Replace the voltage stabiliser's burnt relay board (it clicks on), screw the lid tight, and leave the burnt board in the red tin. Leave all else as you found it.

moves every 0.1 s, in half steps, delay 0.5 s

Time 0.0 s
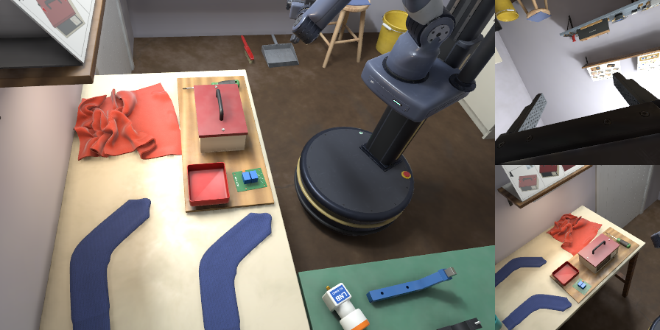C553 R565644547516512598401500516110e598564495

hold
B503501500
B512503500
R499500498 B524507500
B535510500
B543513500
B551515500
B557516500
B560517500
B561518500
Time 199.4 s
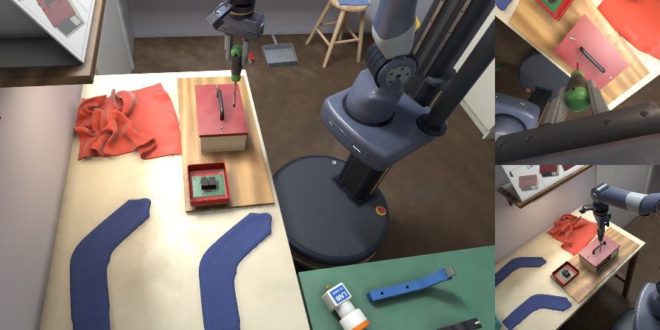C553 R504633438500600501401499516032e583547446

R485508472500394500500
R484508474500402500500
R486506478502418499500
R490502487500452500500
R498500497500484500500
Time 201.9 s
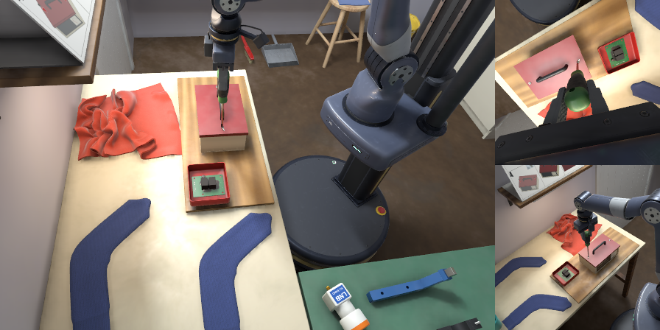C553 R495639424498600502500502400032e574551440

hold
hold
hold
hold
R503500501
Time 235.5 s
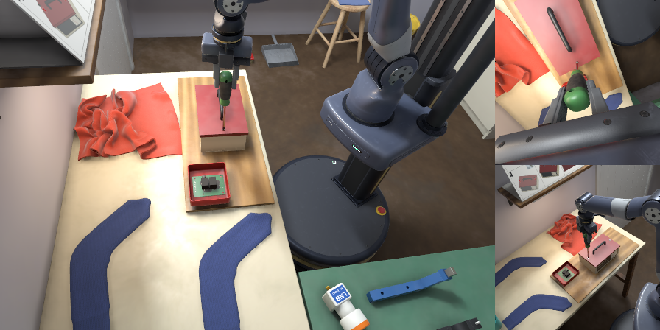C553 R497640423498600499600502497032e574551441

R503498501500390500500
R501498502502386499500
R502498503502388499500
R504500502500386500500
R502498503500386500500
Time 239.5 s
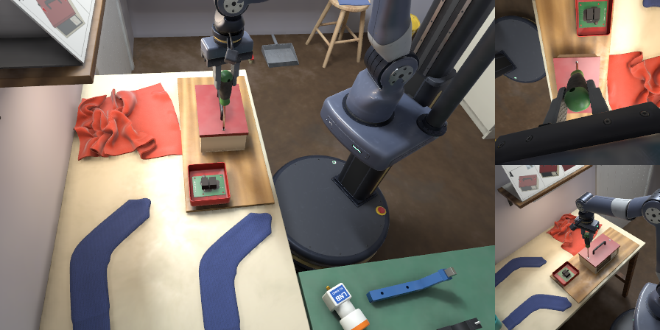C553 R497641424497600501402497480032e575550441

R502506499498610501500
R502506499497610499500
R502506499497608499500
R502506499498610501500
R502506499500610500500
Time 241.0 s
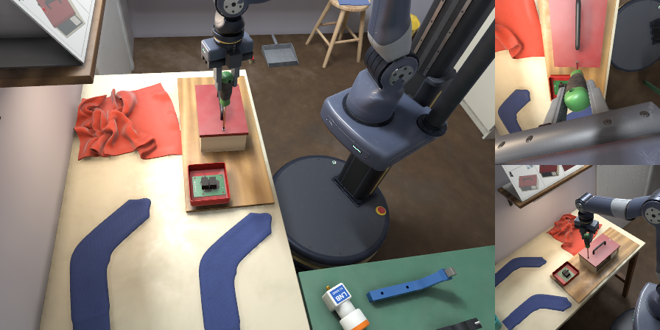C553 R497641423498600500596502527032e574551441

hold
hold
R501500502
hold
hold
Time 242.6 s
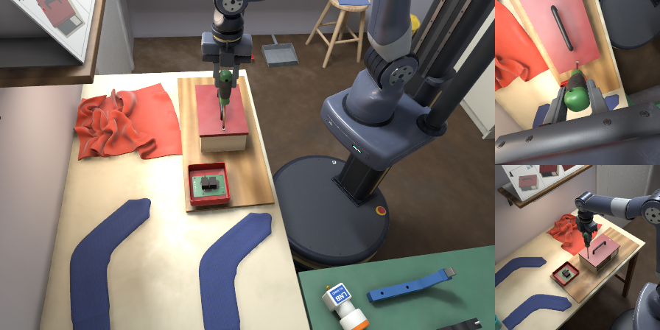C553 R497638423498600500600502504032e575550441

R503470520483508506500
R503474540469514507500
R503490562459524506500
R500508580453532508500
R500518592452540510500
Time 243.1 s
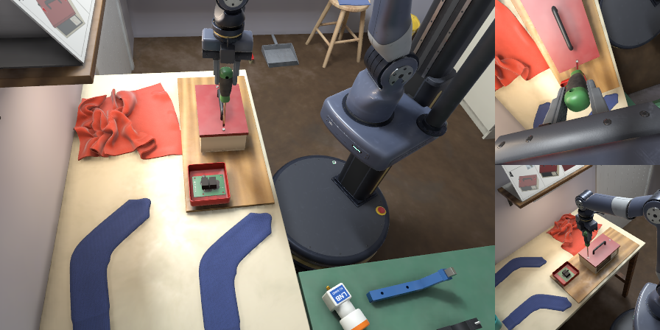C553 R497636423498600497600502503032e576550442

R498522597455546514500
R495524599457548517500
R493524600460550520500
R492524606464554522500
R492522606471556522500
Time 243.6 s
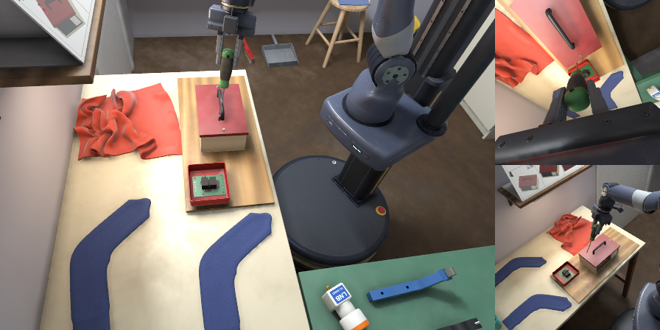C553 R497635441484591462597507476032e582547453

R492526606476556522500
R495534604478554521500
R498546597478548521500
R502562583477540524500
R506576567475532525500
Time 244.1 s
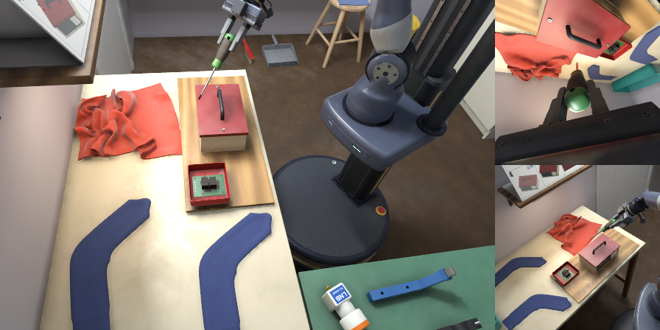C553 R495642470446567450572507431032e583549465

R507588542477524528500
R510594520481518530500
R512600504487516532500
R513598499492518533500
R514596496500520531500
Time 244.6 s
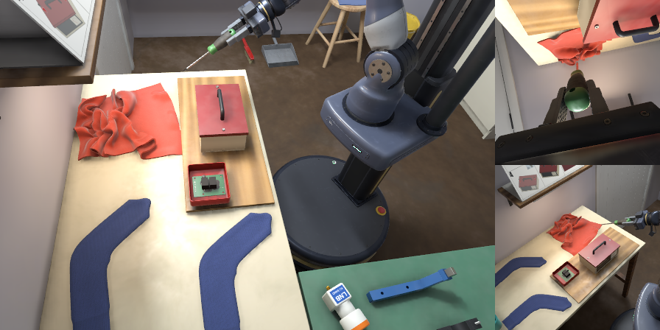C553 R496657496416542466537499407032e574559485

R512592497506520525500
R508582498507514515500
R505570497505506509500
R502552496502502503500
R501532497500502500520
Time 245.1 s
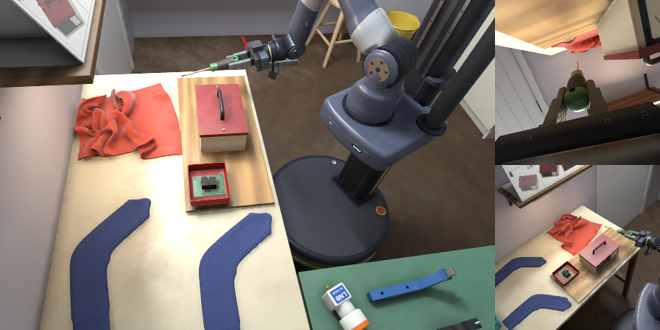C553 R499684498403512479521498402032e556593510

R500514500500500500500
hold
hold
hold
hold
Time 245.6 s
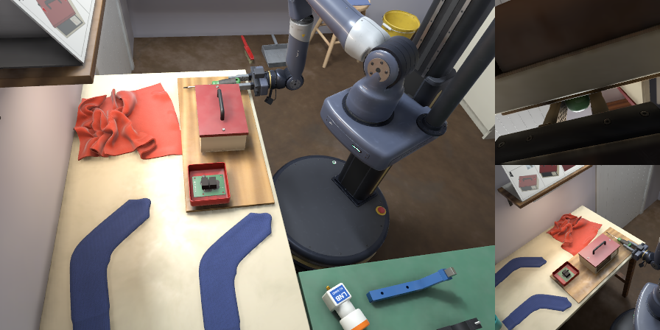C553 R500701498401505486514502401033e549615515

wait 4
R501498497
hold
hold
hold
R512478500
R525454503
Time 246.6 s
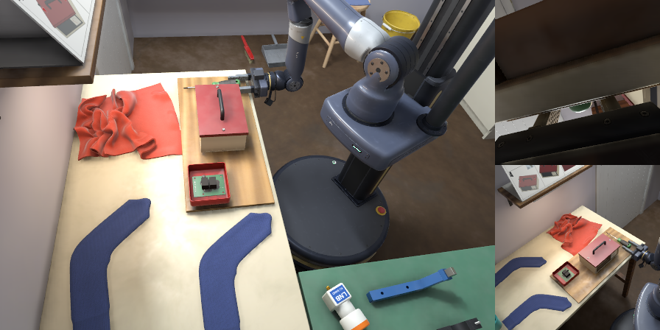C553 R500702498401505486514502401052e549616515

R538436505
R548426506497500499500
R550424505
R550428505
R540444504501500502500
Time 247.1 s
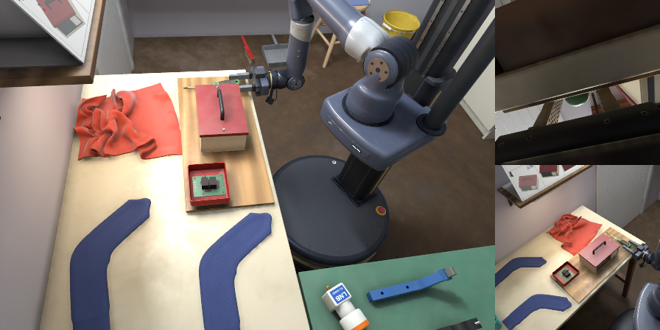C553 R503697498401505486514502401052e552611516

R528460504
R514480501
hold
hold
hold
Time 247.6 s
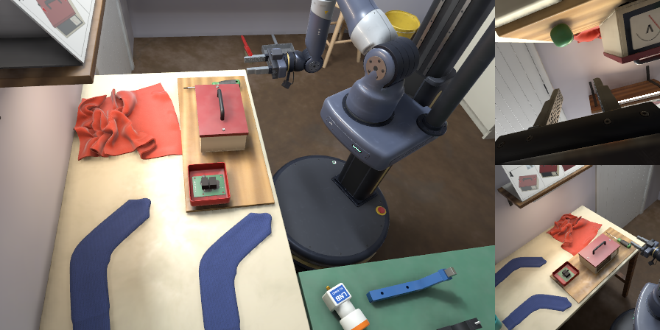C553 R515678500401505487514501401052e567592518

hold
hold
R500498500
hold
hold
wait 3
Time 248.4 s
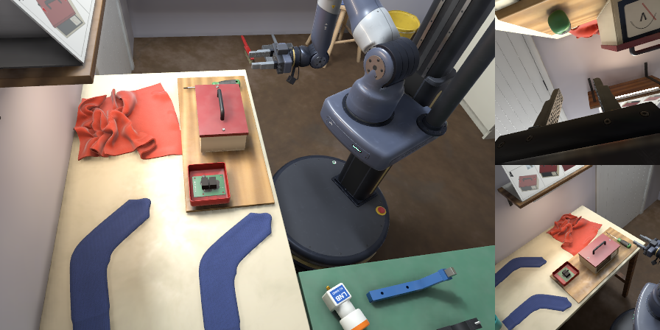C553 R517676500401505486514502401052e569589518

hold
hold
hold
hold
hold
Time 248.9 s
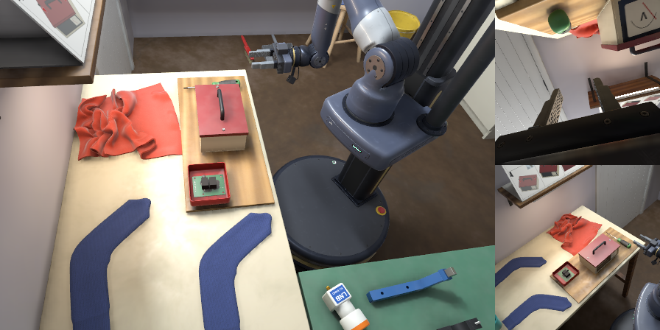C553 R517676500401505486514502401052e569589518

hold
hold
hold
hold
hold
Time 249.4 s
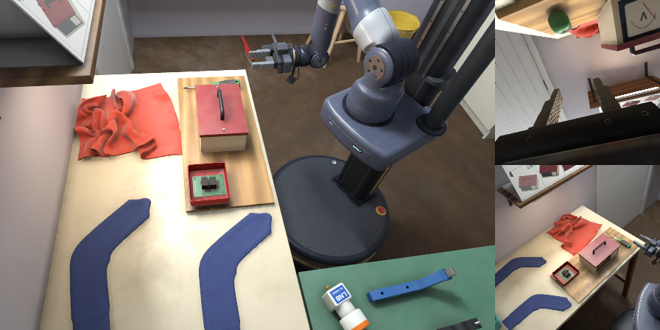C553 R517676500401505486514502401052e569589518

done
